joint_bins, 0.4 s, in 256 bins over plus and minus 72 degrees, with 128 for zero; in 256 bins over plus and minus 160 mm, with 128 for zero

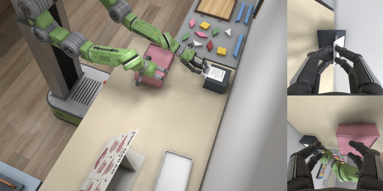R joints 8 2 77 34 72 -117 -135, 628 -134 158, 30 51 -81, -95 16 -26, 72, tips 19 -44 146, 18 44 146, -18 44 147, -18 -44 147. L joints -15 32 13 48 -17 -35 -142, 833 50 81, 91 -2 -41, 41 -1 91, 0, tips 18 5 146, 18 -7 146, -18 -7 146, -18 5 146. Torso joints 659. Base. Camera 849 -876 1179, -19 50 -85, 92 39 2

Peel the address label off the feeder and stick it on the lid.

128 128 128 128 128 128 128 145 128 128 128 128 128 128 128 128 128 128 128 128 128 121 137 136 137 117 124 0 128 128 128 128 128 128 128 128 128 128 128 128 128 128 128 128
